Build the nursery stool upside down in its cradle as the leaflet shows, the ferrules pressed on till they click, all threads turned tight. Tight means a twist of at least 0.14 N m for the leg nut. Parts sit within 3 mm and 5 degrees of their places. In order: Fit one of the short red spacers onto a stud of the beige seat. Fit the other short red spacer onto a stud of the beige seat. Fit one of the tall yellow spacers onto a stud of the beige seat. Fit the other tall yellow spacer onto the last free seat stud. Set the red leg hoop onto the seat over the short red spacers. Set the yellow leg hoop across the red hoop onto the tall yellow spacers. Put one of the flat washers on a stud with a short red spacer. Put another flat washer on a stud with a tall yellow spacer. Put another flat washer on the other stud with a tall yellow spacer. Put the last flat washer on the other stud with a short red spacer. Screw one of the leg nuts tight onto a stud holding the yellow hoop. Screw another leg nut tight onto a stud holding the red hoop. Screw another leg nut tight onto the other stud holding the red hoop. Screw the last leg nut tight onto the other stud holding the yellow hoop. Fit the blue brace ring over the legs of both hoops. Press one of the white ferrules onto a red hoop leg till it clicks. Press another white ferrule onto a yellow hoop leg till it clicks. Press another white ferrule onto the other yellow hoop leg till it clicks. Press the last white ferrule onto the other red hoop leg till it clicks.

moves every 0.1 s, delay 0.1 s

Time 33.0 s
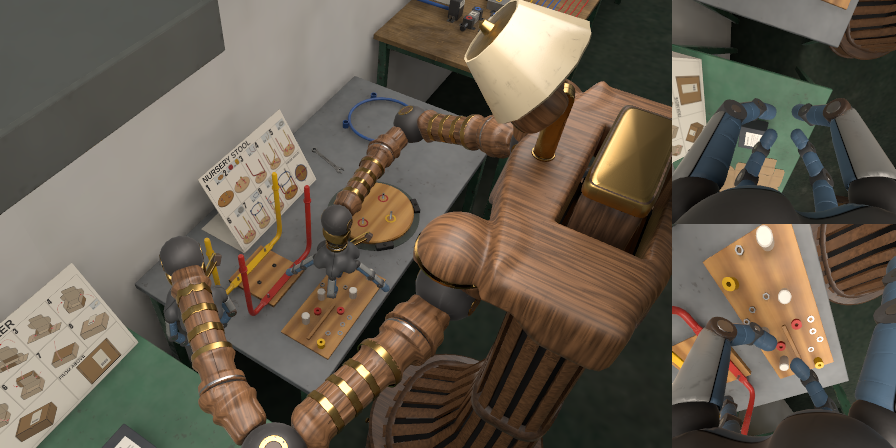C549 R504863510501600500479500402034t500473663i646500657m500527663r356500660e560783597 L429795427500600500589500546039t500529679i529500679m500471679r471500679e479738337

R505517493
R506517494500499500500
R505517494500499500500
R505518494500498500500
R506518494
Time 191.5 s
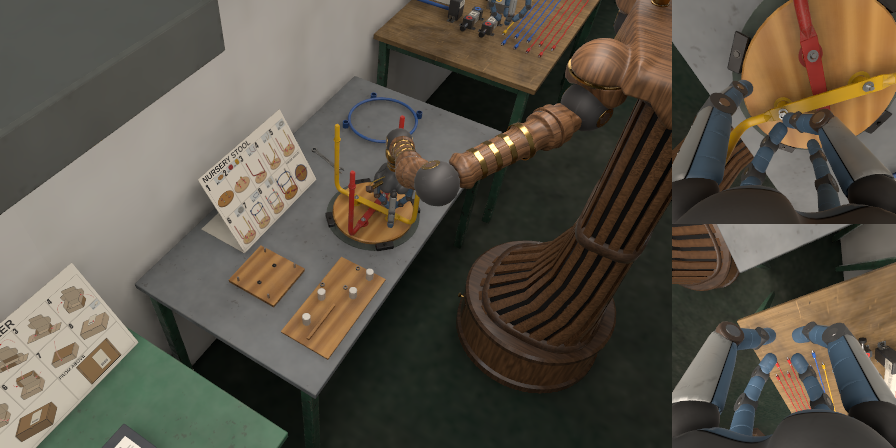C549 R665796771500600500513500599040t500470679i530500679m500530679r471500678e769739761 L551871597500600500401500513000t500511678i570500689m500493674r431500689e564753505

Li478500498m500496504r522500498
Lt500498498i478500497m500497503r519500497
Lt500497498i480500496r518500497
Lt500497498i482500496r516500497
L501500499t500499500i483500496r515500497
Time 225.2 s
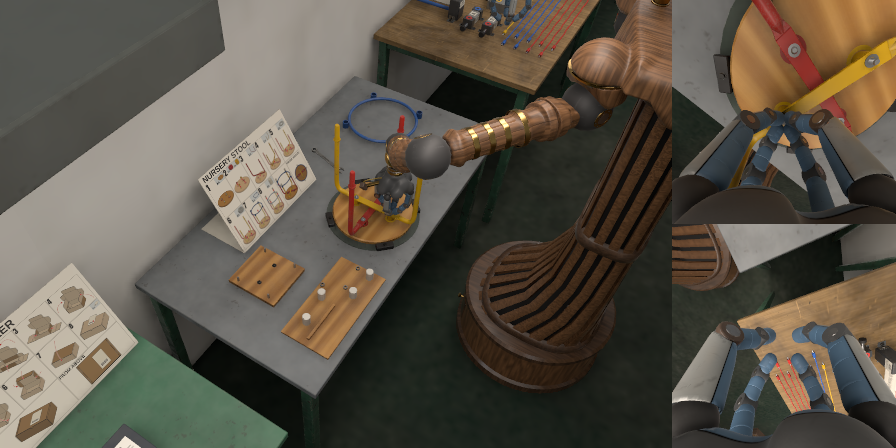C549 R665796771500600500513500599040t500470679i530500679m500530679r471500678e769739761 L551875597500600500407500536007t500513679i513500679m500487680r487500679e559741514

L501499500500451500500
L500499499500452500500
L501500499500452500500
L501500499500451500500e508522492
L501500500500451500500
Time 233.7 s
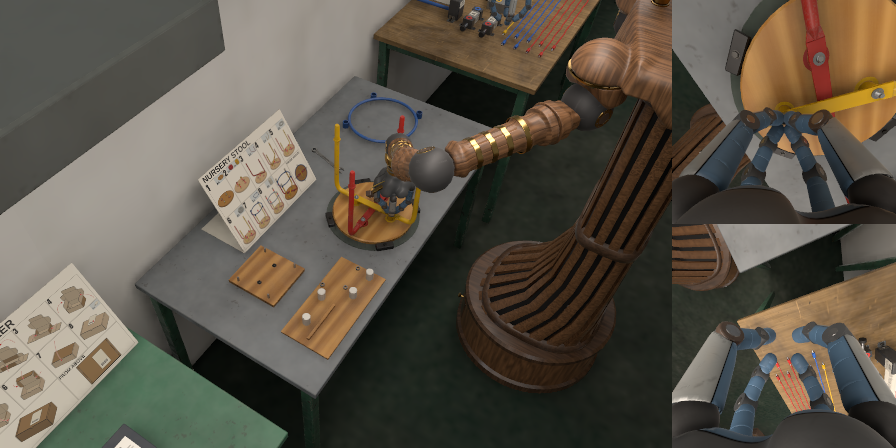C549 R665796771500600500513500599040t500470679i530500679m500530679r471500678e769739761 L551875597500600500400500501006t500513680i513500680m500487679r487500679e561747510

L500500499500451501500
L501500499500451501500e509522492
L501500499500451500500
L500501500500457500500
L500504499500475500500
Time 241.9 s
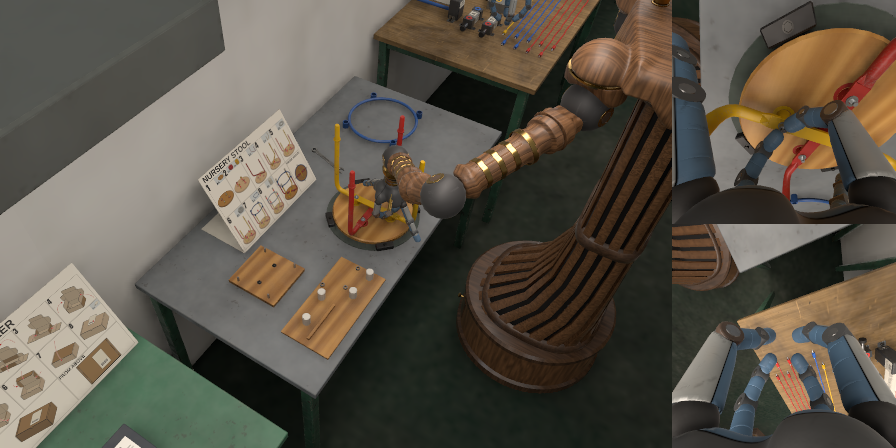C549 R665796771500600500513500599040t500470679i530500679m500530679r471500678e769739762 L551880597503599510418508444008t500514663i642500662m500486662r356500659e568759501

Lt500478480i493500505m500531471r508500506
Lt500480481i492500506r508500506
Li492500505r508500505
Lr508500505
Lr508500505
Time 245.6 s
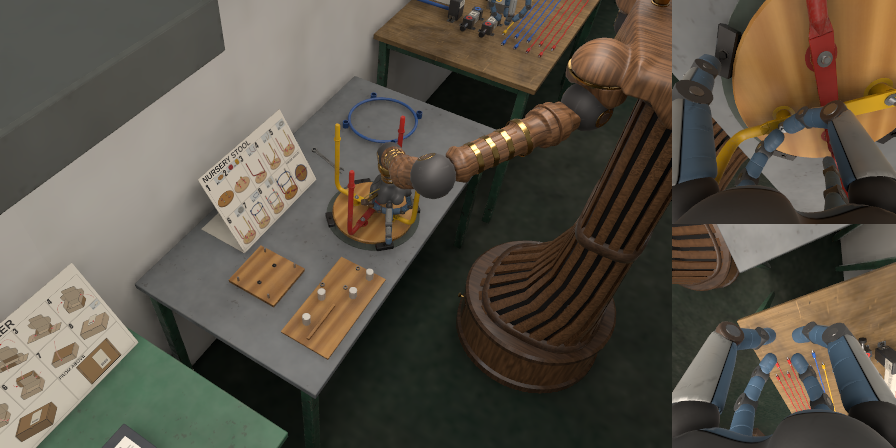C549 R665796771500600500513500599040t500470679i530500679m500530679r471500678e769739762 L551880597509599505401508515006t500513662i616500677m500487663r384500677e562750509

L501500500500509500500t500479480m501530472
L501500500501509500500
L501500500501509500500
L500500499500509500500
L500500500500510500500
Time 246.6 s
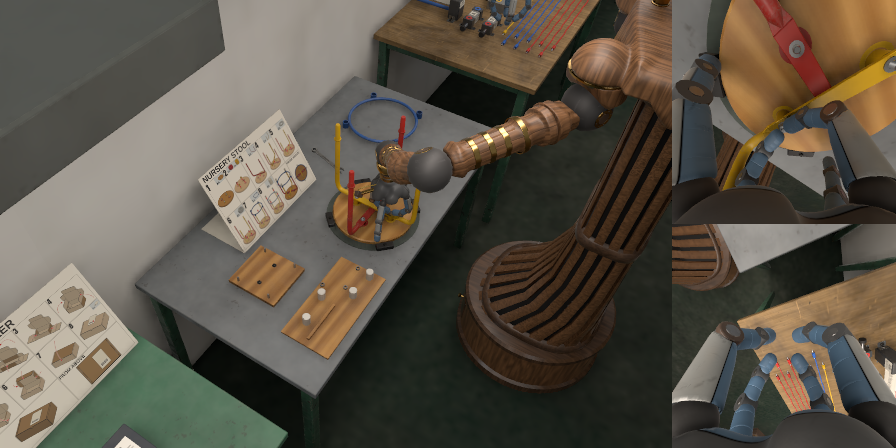C549 R665796771500600500513500599040t500470679i530500679m500530679r471500678e769739762 L551880597511599502412509547007t500512663i616500677m500486663r384500677e560749512

L501501500500509500500
L501501500501509500500
L501501500501510500500
L501501500500510500500
L501501500500509500500m504531471
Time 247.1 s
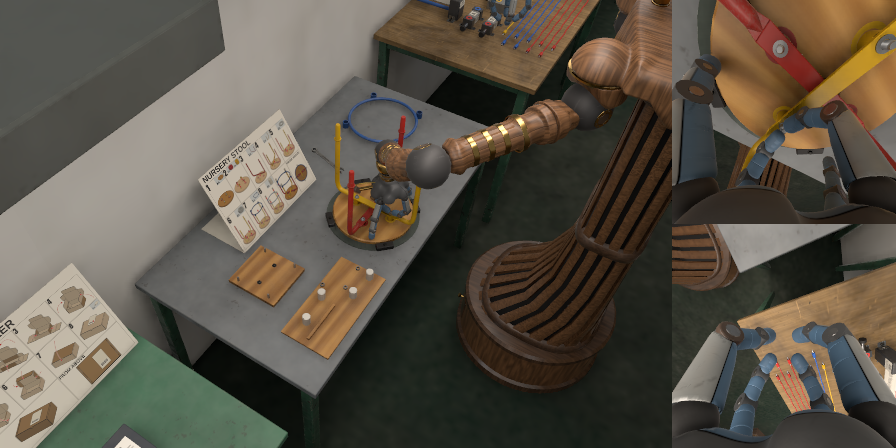C549 R665796771500600500513500599040t500470679i530500679m500530679r471500678e769739761 L551880597511599500422508562007t500513663i616500677m498486663r384500677e559747514

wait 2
Lt500480480m504530471
Lt500489491m503516488
Lt500501500m500501500
Lm500499500
Lt500502500m500498500
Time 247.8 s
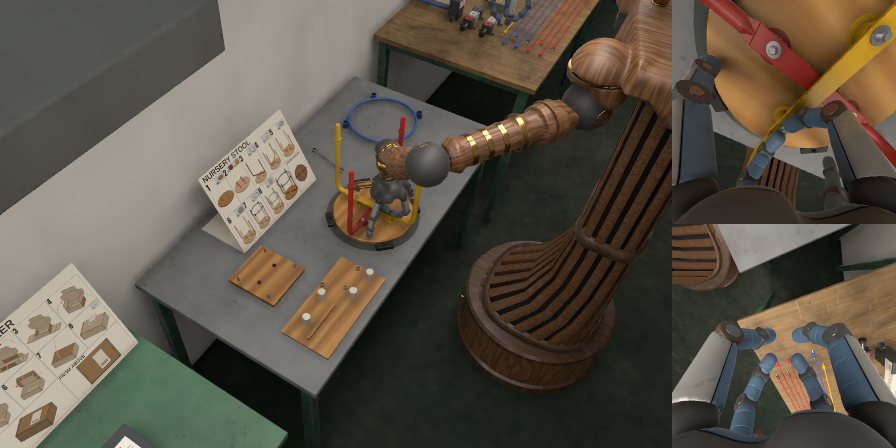C549 R665796771500600500513500599040t500470679i530500679m500530679r471500678e769739761 L551880597511599499425509566008t500513663i616500677m497486663r384500677e559747515

Lt500503500m500497500
Lt500504500m500496500
Lt500506500i514500493m501493500r486500493
Li519500489m502495500r480500488
Li518500489m502498500r479500487
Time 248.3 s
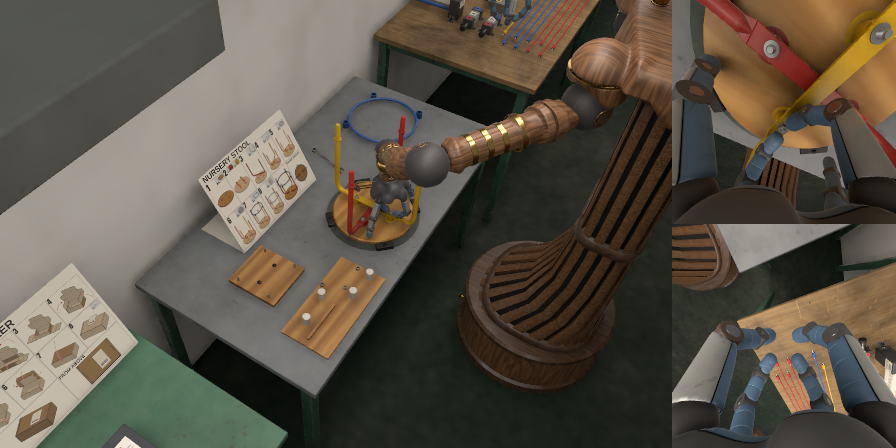C549 R665796771500600500513500599040t500470679i530500679m500530679r471500678e769739761 L551881597511599500426509566017t500518663i619500676m497481663r381500676e559747515

Li515500489r484500488
L501498500500500502500i512500491r489500491e498496504
L501495500500500503500i509500493m501500500
L501493499500501504500
L501491499500500505500
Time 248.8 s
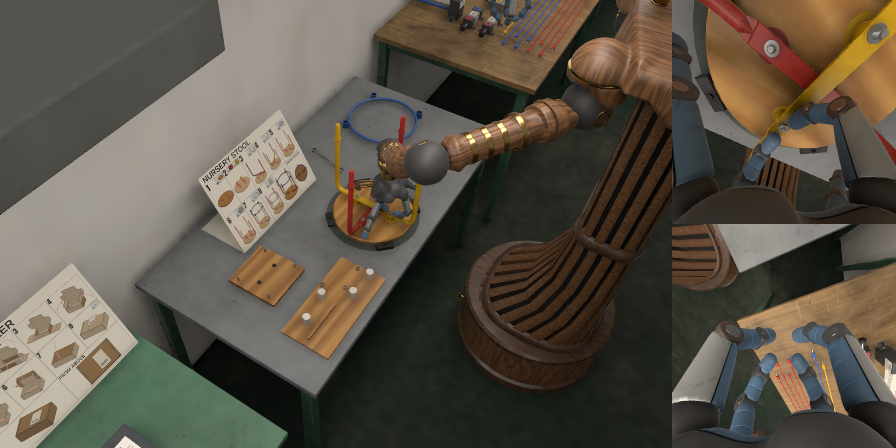C549 R665796771500600500513500599040t500470679i530500679m500530679r471500678e769739761 L551880597509600500425507566022t500521663i644500659m499479663r359500662e558745516

L501489499500500505500r495500496
L502487499500500505500
L502488497500499503500r496500496
L501491492500497501500
L501495489500496500500m498498501
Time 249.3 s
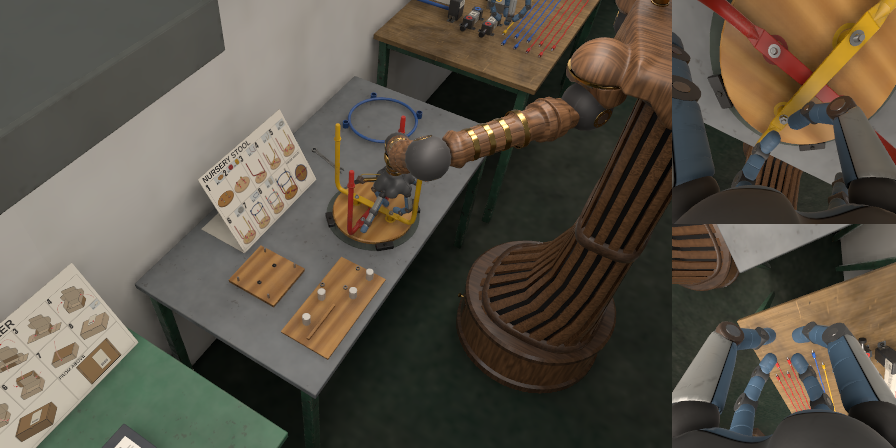C549 R665796771500600500513500599040t500470679i530500679m500530679r471500678e769739761 L551874597500600499425501566021t500521663i646500658m502481662r355500659e559740514

L501497487500496500500
L500498486500495501500m498498501
L499499486500495501500
L500499486500495500500
L500499485500495500500m501500500e504496491
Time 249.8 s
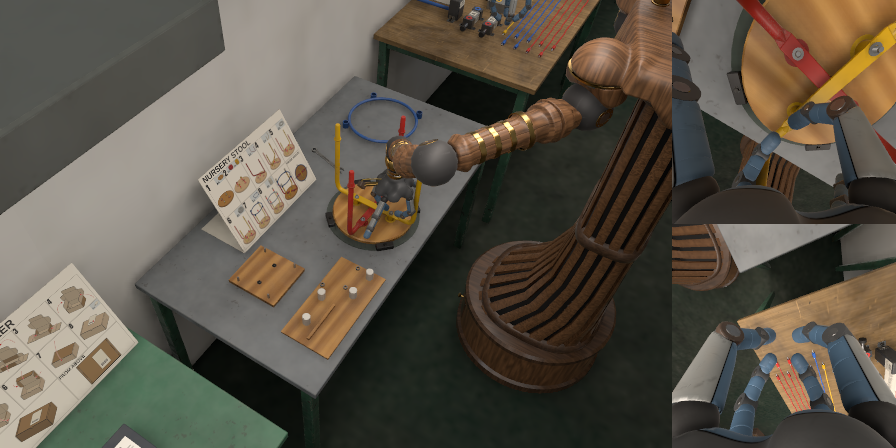C549 R665796771500600500513500599040t500470679i530500679m500530679r471500678e769739761 L550872590500600500420500560023t500521663i646500658m499479663r354500657e561739508

L499499483500494500500
L499499480500493500500
L499499477500493500500
L499500474500492500500
L499499471500490500500
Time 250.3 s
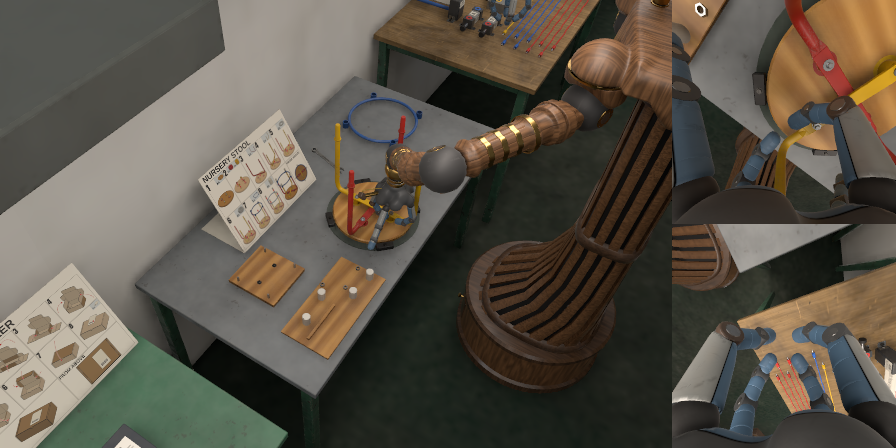C549 R665796771500600500513500599040t500470679i530500679m500530679r471500678e769739762 L550872580500600500413500550023t500521663i646500658m500479663r354500657e565737499

L498499469500489500500
L498499466500487500500
L498498462500484500500
L499498461500482500500e520495475
L500498464500481500500e518496478
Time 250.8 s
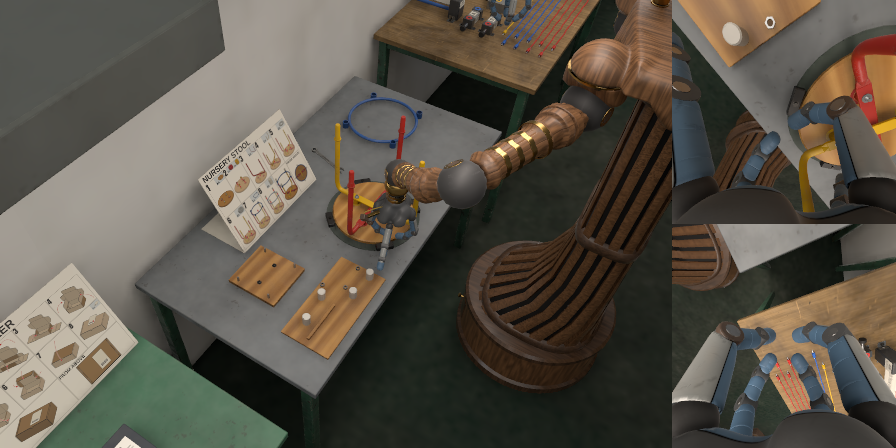C549 R665796771500600500513500599040t500470679i530500679m500530679r471500678e769740762 L549872562500600500404500527023t500521663i646500658m500479663r354500657e575735485

L500498469500481500500
L501498473500482500500
L501498476500482500500
L502498478499482500500
L502498481499482500500
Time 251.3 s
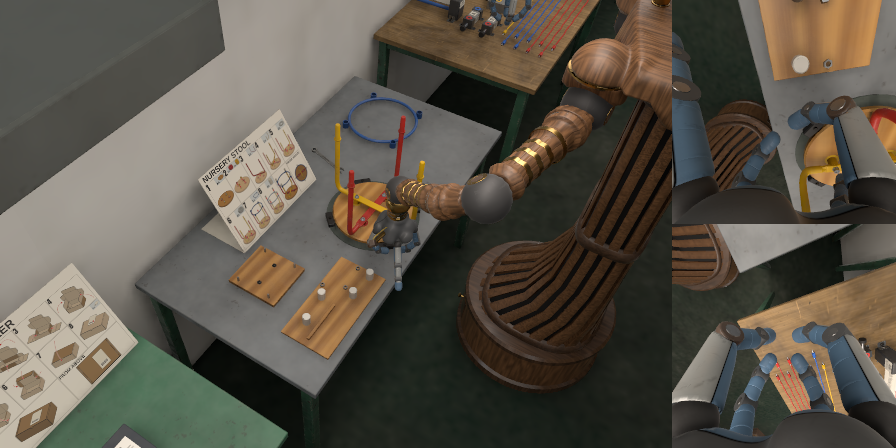C549 R665796771500600500513500599040t500470679i530500679m500530679r471500678e768739762 L548871545500600500400500491023t500521663i646500658m500479663r354500657e586734474

L501498485500482500500
L500498487500481500500
L498499488500481500500
L497500490500482500500e505503496
L495500493500482500500
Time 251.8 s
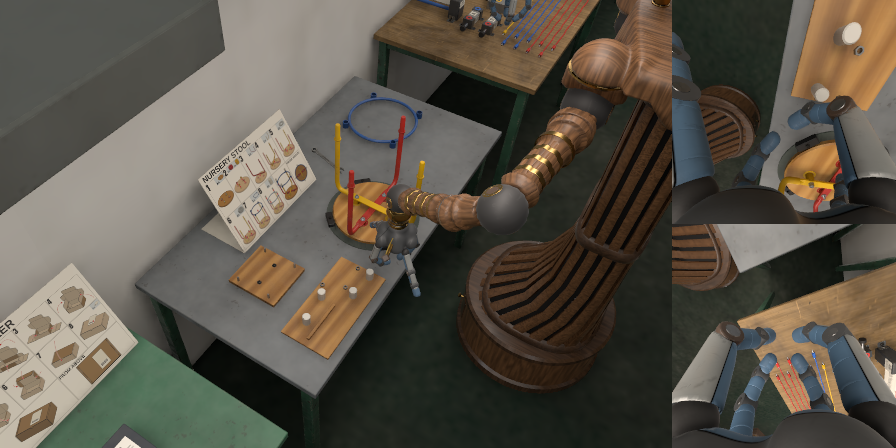C549 R665796771500600500513500599040t500470679i530500679m500530679r471500678e768739762 L548870537500600500410500456023t500521663i646500658m500479663r354500657e593736468

L492501496500482500500
L490502498500482500500
L489503500500482500500
L487503502499482500500
L485504505499482501500
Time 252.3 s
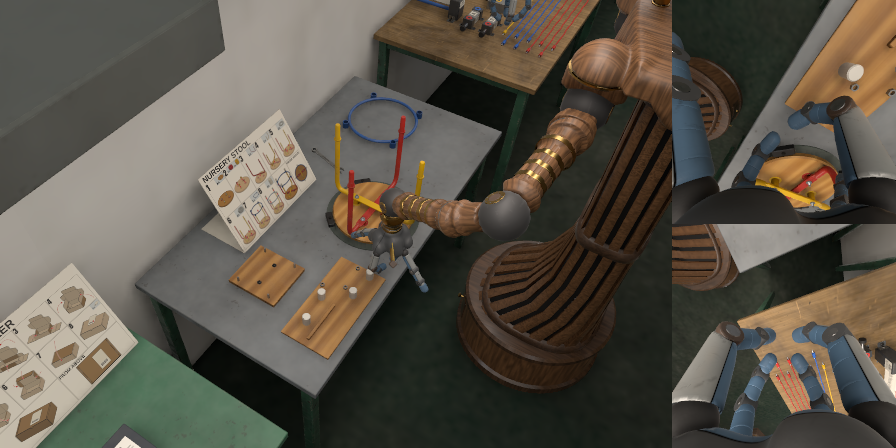C549 R665796771500600500513500599040t500470679i530500679m500530679r471500678e768739762 L543871535501600500431501427023t500521663i646500658m500479663r354500657e594740467

L483504507500482501500
L483505508500482500500
L482505509500482500500e488512512
L482505509500482501500e488510512
L482505509500482501500
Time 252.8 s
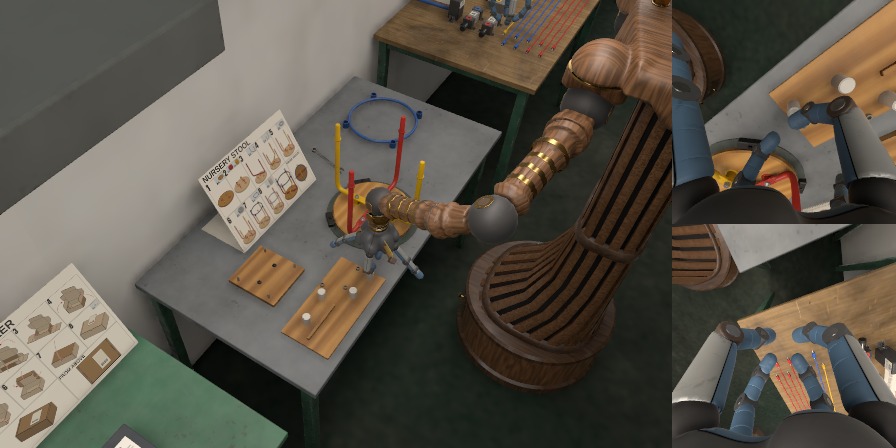C549 R665795771500600500513500599040t500470679i530500679m500530679r471500678e768739762 L533874539501600500461501408023t500521663i646500658m500479663r354500657e590747472

L482505509500482501500
L482506509500482501500
L485510507500485500500
L489512505500489500500
L494509503500494501500
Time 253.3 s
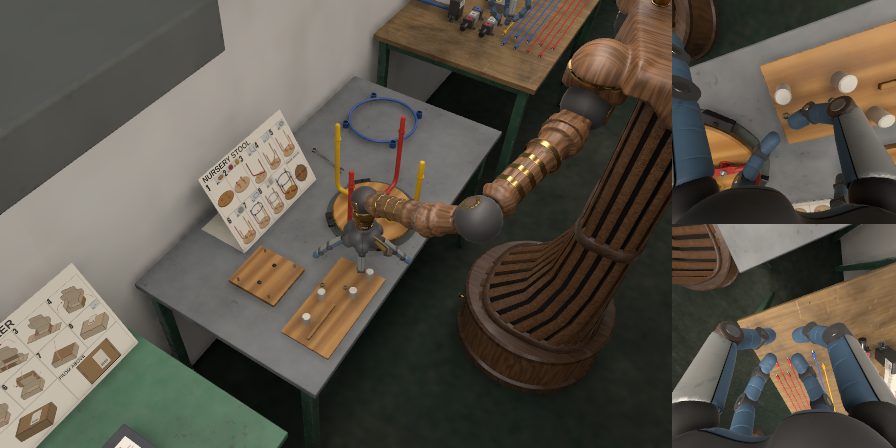C549 R665796771500600500513500599040t500470679i530500679m500530679r471500678e768739762 L523878543501600500494500400023t500521663i646500658m500479663r354500657e584754478

L499503501500498501500
hold
hold
L500500499
L500506500
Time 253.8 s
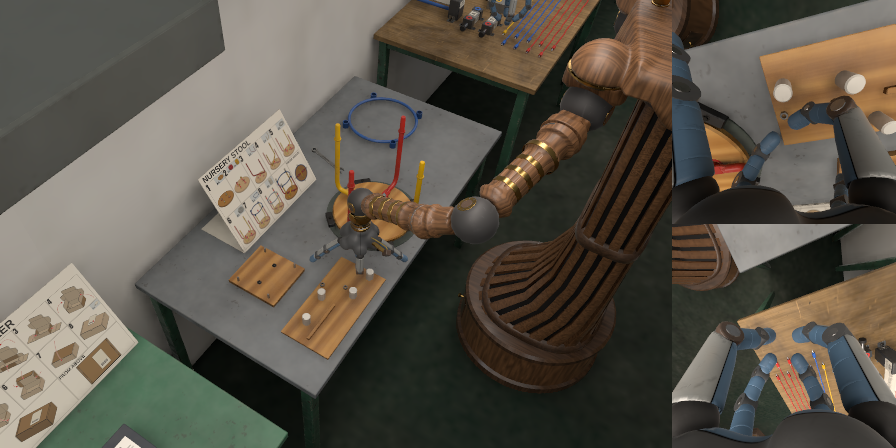C549 R665795771500600500513500599040t500470679i530500679m500530679r471500678e768739762 L522881544500600500500500400023t500521663i646500658m500479663r354500657e584757479

L501513500e496506506
L501516500
L500514500
L501511499
L501508499
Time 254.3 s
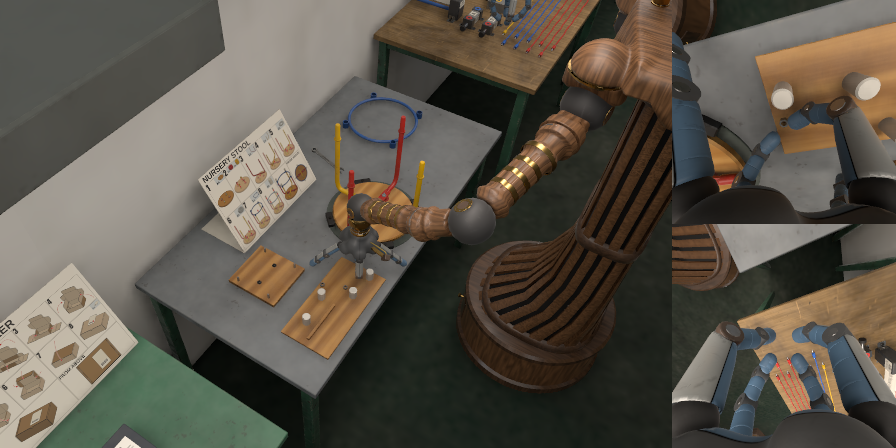C549 R665796771500600500513500599040t500470679i530500679m500530679r471500678e768739762 L521888545501600500500500400023t500521663i646500658m500479663r354500657e583760481

L501504500
hold
hold
Lt500497500m500503500
Lt500495500m500505500
Lt500495500m500506500
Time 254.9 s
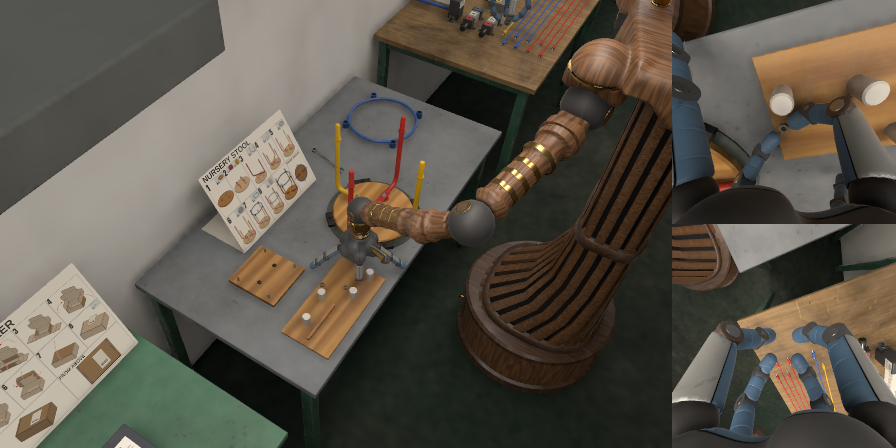C549 R665796771500600500513500599040t500470679i530500679m500530679r471500678e768739762 L522890545500600500500500400018t500518663i646500658m500481663r354500657e583762482

Lt500495500m500506499
Lt500495500m500506499
Lt500495500m500505500
Lt500500499m500501500
Lt500498497i499500501m500504496r502500502
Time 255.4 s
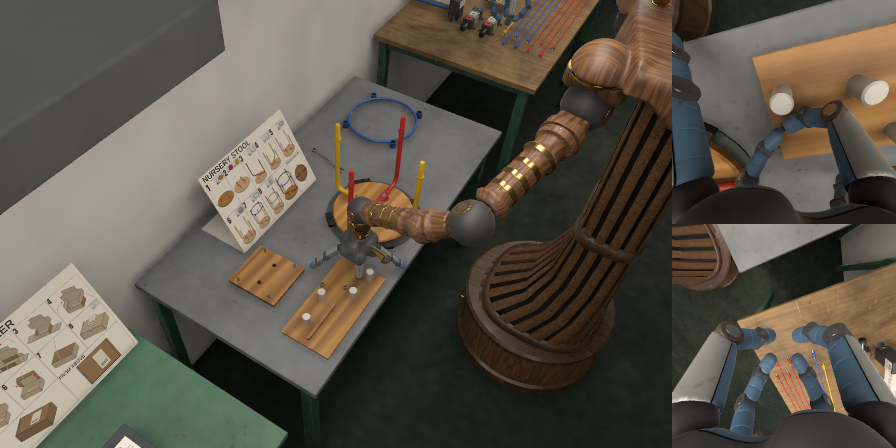C549 R665796771500600500513500599040t500470679i530500679m500530679r471500678e768739762 L522890544500600500500500400007t500513664i646500658m500487664r354500657e583762482

L501499500t500497497i494500505m500505495r507500506
L501494500i491500507r508500506
L501486499i492500507r508500506
L502474499500498500500i492500506r508500506
L503464500500495500500i492500506r508500505e500477493
